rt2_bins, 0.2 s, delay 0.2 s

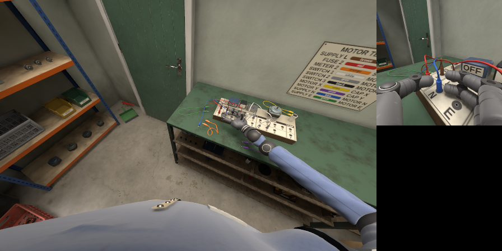R 820 -141 82, 80 59 -13, 57 -81 -12, 21, tips 0 -23 159, 15 21 160, -15 20 160. Base. Camera 129 7 750, 60 12 -79, 19 -98 -1

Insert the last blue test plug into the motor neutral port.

0 126 127 128 128 128 128 221 128 128 128 128 128 128 128 128 128 128 128 128
